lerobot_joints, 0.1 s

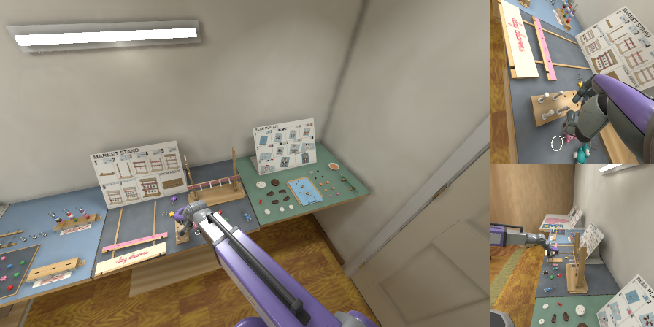R joints -41 77 89 15 -41 -28, 521 469 52, 3 -2 -100, 49 87 0, 4, tips 17 31 104, 18 65 105, 6 37 87, -9 31 78, -19 32 70. Torso joints 689. Base. Camera 54 175 877, 74 2 -67, 2 -100 0
{"j1.pos": -41.4, "j2.pos": 76.6, "j3.pos": 89.0, "j4.pos": 15.0, "j5.pos": -41.4, "j6.pos": -28.1, "grip.pos": 4, "thumb_x.pos": 17.4, "thumb_y.pos": 31.4, "thumb_z.pos": 103.6, "index_x.pos": 18.0, "index_y.pos": 64.6, "index_z.pos": 105.0, "middle_x.pos": 6.2, "middle_y.pos": 36.7, "middle_z.pos": 87.1, "ring_x.pos": -8.7, "ring_y.pos": 31.4, "ring_z.pos": 77.8, "little_x.pos": -18.5, "little_y.pos": 32.1, "little_z.pos": 70.3, "t1.pos": 688.8, "forward.pos": 0.0, "left.pos": 0.0, "turn_left.pos": 0.0}

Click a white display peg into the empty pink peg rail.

{"j1.pos": -41.5, "j2.pos": 76.3, "j3.pos": 88.9, "j4.pos": 15.7, "j5.pos": -41.1, "j6.pos": -26.5, "grip.pos": 5, "thumb_x.pos": 17.2, "thumb_y.pos": 31.4, "thumb_z.pos": 103.6, "index_x.pos": 17.5, "index_y.pos": 64.8, "index_z.pos": 105.2, "middle_x.pos": 6.2, "middle_y.pos": 36.7, "middle_z.pos": 87.1, "ring_x.pos": -8.7, "ring_y.pos": 31.3, "ring_z.pos": 77.2, "little_x.pos": -17.4, "little_y.pos": 32.7, "little_z.pos": 70.3, "t1.pos": 688.8, "forward.pos": 0.0, "left.pos": 0.0, "turn_left.pos": 0.0}
